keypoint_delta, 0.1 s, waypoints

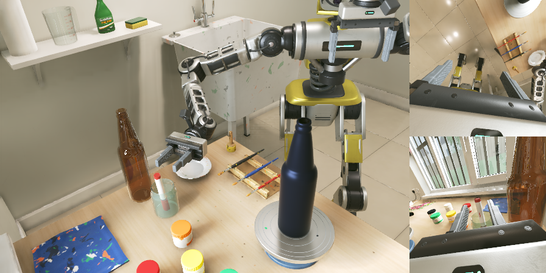R -141 544 696, -47 -5 -88, -88 -2 47, 44. L 344 314 774, 0 100 0, -99 0 14, 110. Camera 1430, -4 55 83, 100 8 0

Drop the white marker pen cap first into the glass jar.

R518478531500499500500499500 L500500500
